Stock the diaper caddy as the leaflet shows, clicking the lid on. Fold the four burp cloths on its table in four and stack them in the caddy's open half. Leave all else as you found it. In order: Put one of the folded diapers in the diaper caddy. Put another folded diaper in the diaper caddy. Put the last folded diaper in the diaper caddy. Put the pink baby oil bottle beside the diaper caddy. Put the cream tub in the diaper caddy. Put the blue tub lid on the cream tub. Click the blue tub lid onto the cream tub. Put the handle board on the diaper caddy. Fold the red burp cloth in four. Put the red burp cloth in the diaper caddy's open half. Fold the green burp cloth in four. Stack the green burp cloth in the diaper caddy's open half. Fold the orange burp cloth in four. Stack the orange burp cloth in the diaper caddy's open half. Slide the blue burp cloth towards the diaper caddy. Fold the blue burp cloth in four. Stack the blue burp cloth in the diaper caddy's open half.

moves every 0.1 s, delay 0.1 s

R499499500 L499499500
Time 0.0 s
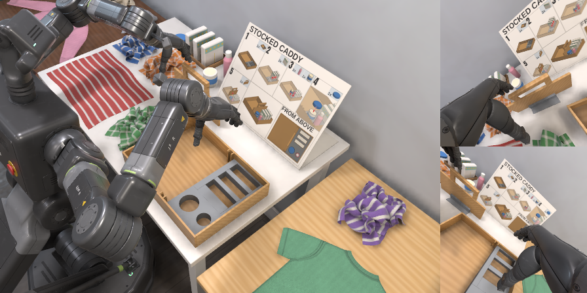C549 R497684423500600500570500571096t515488623i521606624m504606625r487607622l472604602e451658336 L465694503500600500430500429096t515512623i521394624m504394625r487393622l472396602e386660534

B500498496
B498491484
L499499499 B496483468
B494475454
R500499496 B493469443
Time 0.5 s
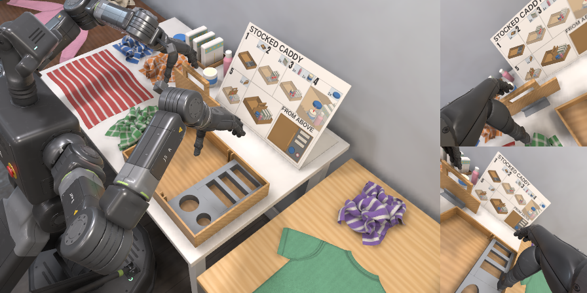C549 R499684410500600500575500566096t515488623i521606624m504606625r487607622l472604602e448658329 L472694493500600500425500433096t515512623i521394624m504394625r487393622l472396602e393660530

B491465434
B490463430
B490464432
B491466436
B492470443
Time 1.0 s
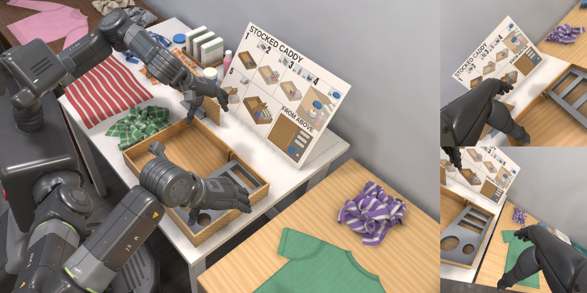C549 R500684357500600501589500546096t515488623i521606624m504606625r487607622l472604602e430658294 L494694444500600500411500454096t515512623i521394624m504394625r487393622l472396602e426660502

B494475452
B496482467
B498490483
hold
hold
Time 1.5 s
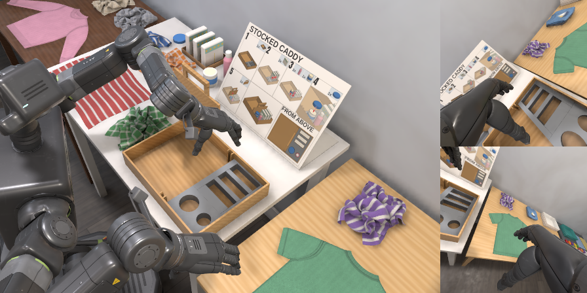C549 R494684331500600501594500533096t515488623i521606624m504606625r487607622l472604602e414657274 L500694417500600501406500467096t515512623i521394624m504394625r487393622l472396602e442660481

hold
hold
hold
hold
hold
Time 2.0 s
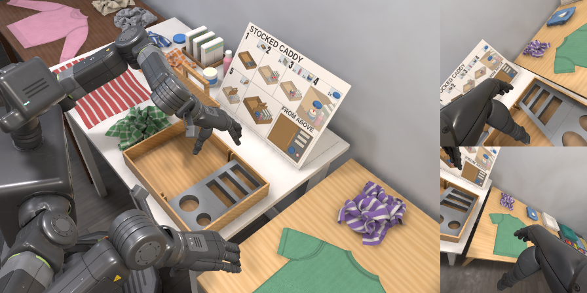C549 R494684332500600500594500534096t515488623i521606624m504606625r487607622l472604602e414658274 L500694418500600500406500466096t515512623i521394624m504394625r487393622l472396602e442660481

hold
hold
Lr500502500
L499499500i501500500m501500500r500520501l501508504
Li502500500r501552487l503537506
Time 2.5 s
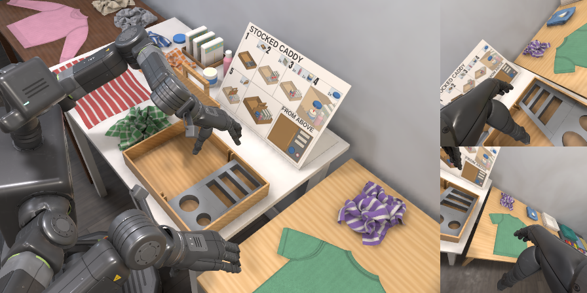C549 R494684332500600500594500534096t515488623i521606624m504606625r487607622l472604602e414658274 L500694418500600500406500466096t515512623i521394624m504394625r488395622l472396602e442660481

Li502500500m502500500r502562457l507561486
Lr502542447l506554460
Lr502515460l505527455
Lr501502487l501504473
Lr500500498l500500491
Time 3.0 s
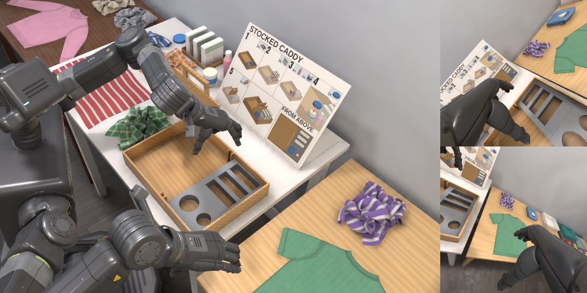C549 R494684332500600500594500534096t515488623i521606624m504606625r487607622l472604602e414658274 L500694418500600500406500466096t515512623i523394624m506394625r490460569l479462567e442660481

Lt500498501i501506501m500503500r500500497l500500495
L498498504500498500500t500492501i501511501m500508500
L496497509499496499500t500489501i500514501m500512500
L494495515498493498500t500488501i500512500m500512500
L492493521498491498500t500488500i500511500m500512500e490490513
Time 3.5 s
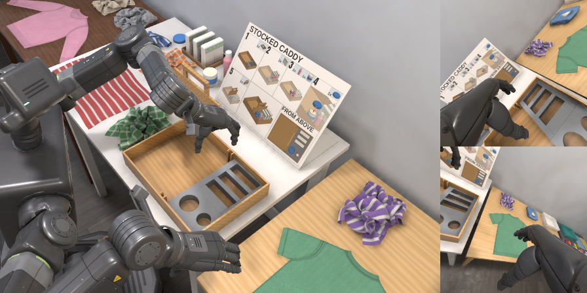C549 R494684332500600500594500534096t515488623i521606624m504606625r487607622l472604602e414658274 L499694420501600499407500463083t515503624i524407626m506404625r490460566l479461560e442660482

L490491527498488498500t500488500i500511500m500512500e485484516
L489490531498486498500t500488500i500512500m500512500e484486518
L488491533497485498500t500488500i500506500m500512500e485492520
L489490533497484497500t500490500i500505500m500505500e484490518
L489490533497484497500t500497500i500503500m500505500e481485516
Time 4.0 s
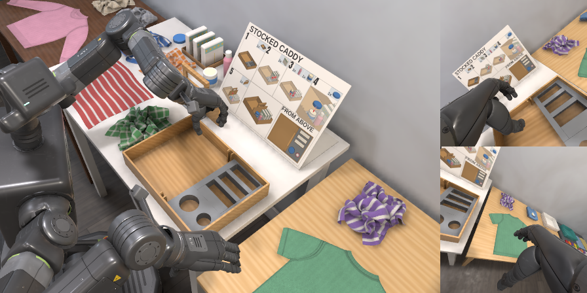C549 R494684332500600500594500534096t515488623i521606624m504606625r487607622l472604602e414658274 L495690434505600495418502443048t515485625i524423626m506422625r490460566l479461560e435655491

L488490533497484498500t500497500e478482515
L488490534497485498500i500502500e476482515
L488490534497485497500t500493499i500504499m500504499r500499498l500499498e478487515
L488490533497484497500t500499500i500501500m500501500r500499500l501500500e477486513
L488490533497484498500i500499500e479488511
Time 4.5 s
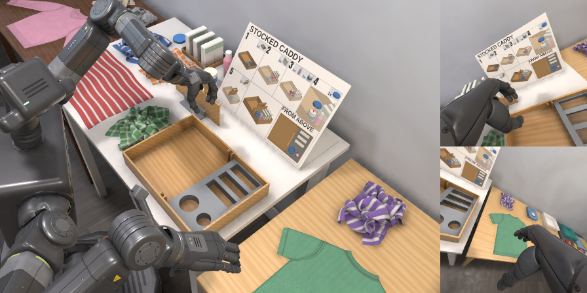C549 R494684332500600500594500534096t515488623i521606624m504606625r487607622l472604602e414658274 L489685451512599492437502422037t515479624i524427625m506427625r490460565l478461559e424648499

L489490534498484498500r500500501l500500501e480492512
L489492536498485497500e480493512
L489494538498485496500e476492513
L489495540499485496500e477495514
L490497543499485496500e480502516
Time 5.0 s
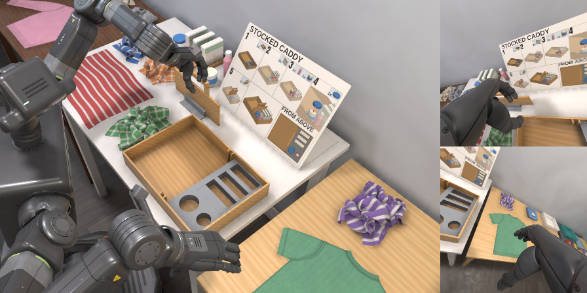C549 R494684332500600500594500534096t515488623i521606624m504606625r487607622l472604602e414658274 L484681469520598492461501408039t515480625i524426625m506426625r490460566l478461560e412643506

L491498544500486496500e482506517
L491500546500486496500e481508518
L491499546500486496500e482508516
L491500546500486496500e482508515
L490499546500485495500
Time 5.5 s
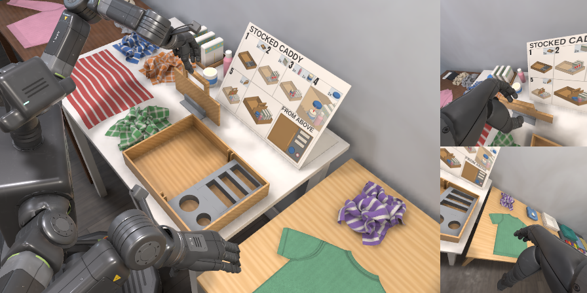C549 R494684332500600500594500534096t515488623i521606624m504606625r487607622l472604602e414658274 L480681492528596498485502401039t515480625i524426625m506426625r490460566l478461560e402646515

L490499546500485495500
L491500546500486495500
L492501546500486496500
L491500546500486496500e486508509
L491499545501486495500e486506508
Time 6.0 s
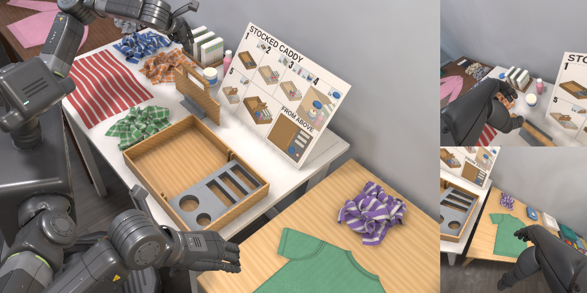C549 R494684332500600500594500534096t515488623i521606624m504606625r487607622l472604602e414658274 L476681515535593505511502401039t515480625i524426625m506426625r490460566l478461560e394652522

L491499544501486495500e488508508
L494502544500485496500e493508506
L498507543500486496500e498509505
L504511540501487496500e504508503
L509515537501487497500e510507501
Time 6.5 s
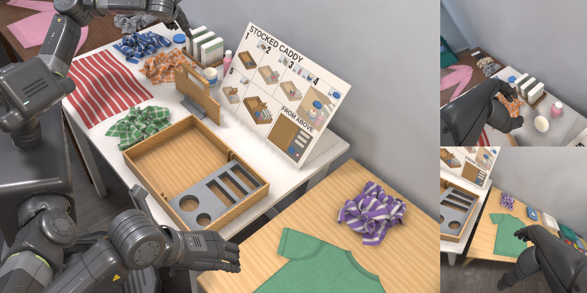C549 R494684332500600500594500534096t515488623i521606624m504606625r487607622l472604602e414658274 L474683538540590515535500406039t515480625i524426625m506426625r490460566l478461560e389655526

L515521534501487498500e518507498
L518524531501488498500
L520526530502489498500
L520525529502489498500
L518522526501490498500
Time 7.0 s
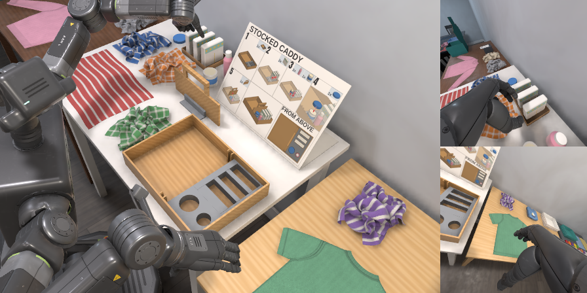C549 R494684332500600500594500534096t515488623i521606624m504606625r487607622l472604602e414658274 L482694555539589525554500416039t515480625i524426625m506426625r490460566l478461560e398660525

L515518522501491498500
L511513516501493499500
L507509511501496499500
hold
hold
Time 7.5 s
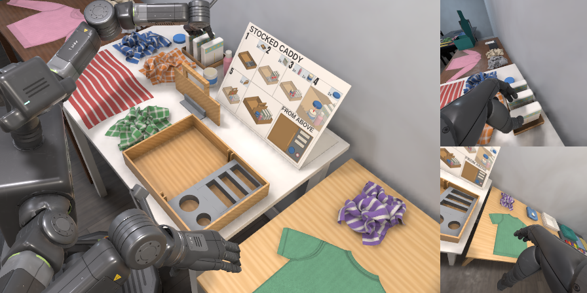C549 R494684332500600500594500534096t515488623i521606624m504606625r487607622l472604602e414658274 L489702565537588531564500423039t515480625i524426625m506426625r490460566l478461560e409665522

L499499500500500500500
L499499500
hold
hold
hold
L498498500
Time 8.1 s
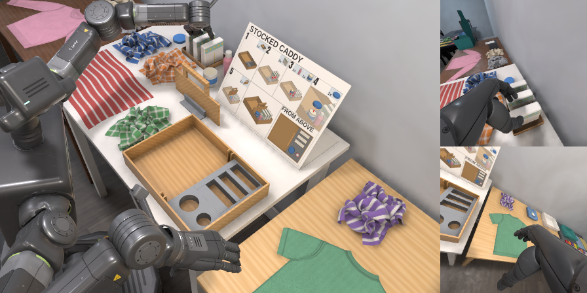C549 R494684332500600500594500534096t515488623i521606624m504606625r487607622l472604602e414658274 L489702565537588531564500423039t515480625i524426625m506426625r490460566l478461560e409665522

hold
L499498500
L499498500
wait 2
L500502501
L501506501
L502511502
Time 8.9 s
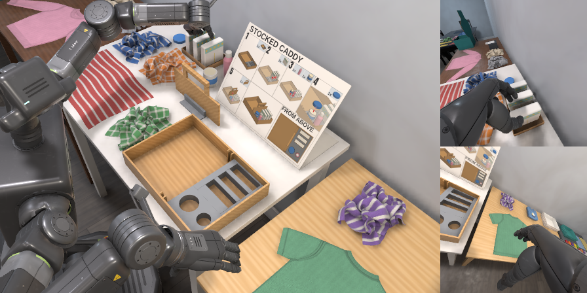C549 R494684332500600500594500534096t515488623i521606624m504606625r487607622l472604602e414658274 L489702565537588531564500423039t515480625i524426625m506426625r490460566l478461560e409665522

L504514503
L505519504
L506522505
L506521505
L505517504
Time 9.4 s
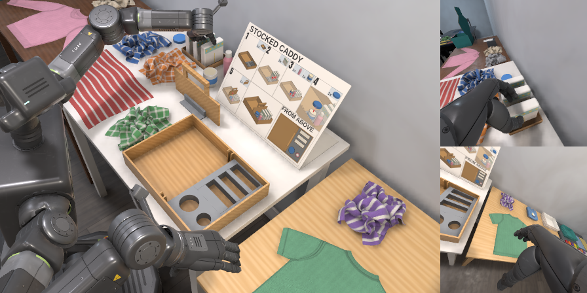C549 R494684332500600500594500534096t515488623i521606624m504606625r487607622l472604602e414658274 L491711566537588531564500423039t515480625i524426625m506426625r490460566l478461560e412669522

L503512503
L501508502
hold
hold
L499499500
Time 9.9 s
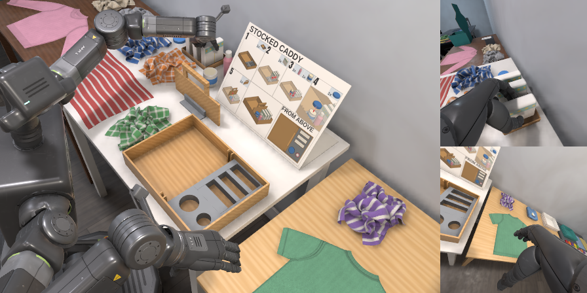C549 R494684332500600500594500534096t515488623i521606624m504606625r487607622l472604602e414658274 L493717568537588531564500423039t515480625i524426625m506426625r490460566l478461560e414673522

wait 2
Lt500494500i500505500m500505500
hold
Li500505500m500505500
Lt500495500i500505500m500505500
Lt500496500i500505500m500505500
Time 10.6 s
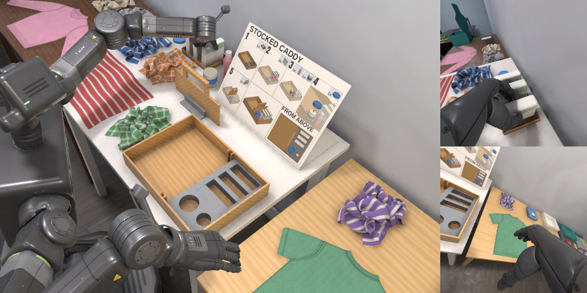C549 R494684332500600500594500534096t515488623i521606624m504606625r487607622l472604602e414658274 L493717568537588531564500423029t515475625i524430625m506431625r490460566l478461560e414673522

Lt500495500i500505500m500502500
Lt500498499i500501499
Lt500493498i500502499m500503499r500500499l501500499
Lt501489497i499504499m500505498r500500497l501500497
Lt501488497i499505499m500506498
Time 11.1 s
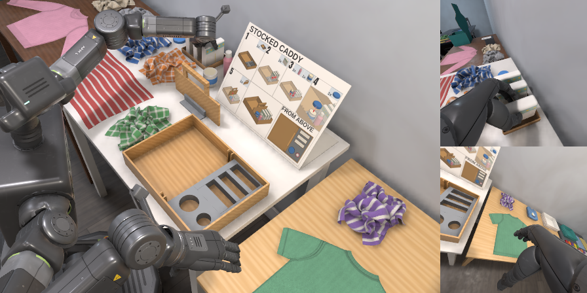C549 R494684332500600500594500534096t515488623i521606624m504606625r487607622l472604602e414658274 L493717568537588531564500423025t515473624i524433625m506433626r490460566l479461559e414673522

Lr500500497
Li499506498r500500497l500500498
Lm500506498l501500498
Lr500500497l501499498
Lr500500497l500499498
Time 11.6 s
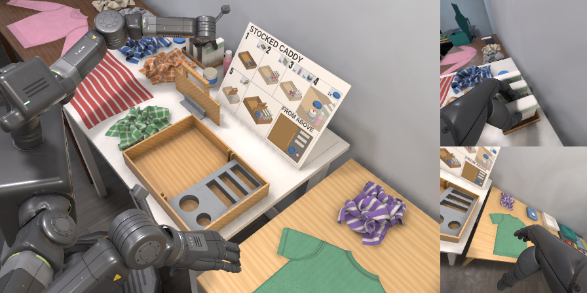C549 R494684332500600500594500534096t515488623i521606624m504606625r487607622l472604602e414658274 L493717568537588531564500423023t515472624i523434625m506434625r490460561l479461555e414673522

hold
L499495500r500499497l500500498
L499491500
L499485500l500499498
L499480499
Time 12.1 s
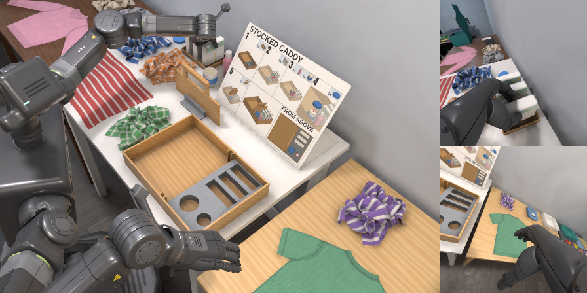C549 R494684332500600500594500534096t515488623i521606624m504606625r487607622l472604602e414658274 L493715568537588531564500423023t515472624i523434625m506434625r491459557l479460552e414672521

L498473499i500505499r499499499e501486496
L497467498
L495462497
L492461494
L489460490500502500500
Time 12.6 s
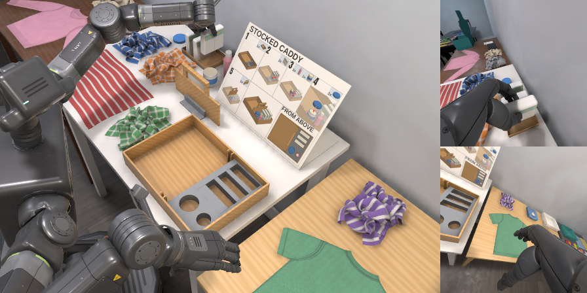C549 R494684332500600500594500534096t515488623i521606624m504606625r487607622l472604602e414658274 L492700567537588531564500423023t516472624i524434625m506434625r490458556l478459551e413666520

L486461485500504500500
L482465480500507500500e475482505
L480469474500511500500
L478472470499514500500
L477475467499516500500
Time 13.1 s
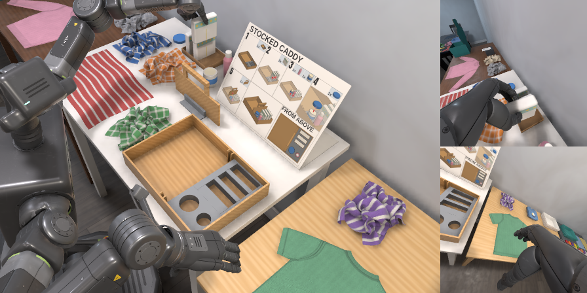C549 R494684332500600500594500534096t515488623i521606624m504606625r487607622l472604602e414658274 L484683557540588526554500416023t516472624i524434625m506434625r490458556l478459551e403657521

L477477464500516500500
L479479463500517500500
L484482460500517500500e477495504
L489487458499517500500e482495502
L495491455499517500500e490495500
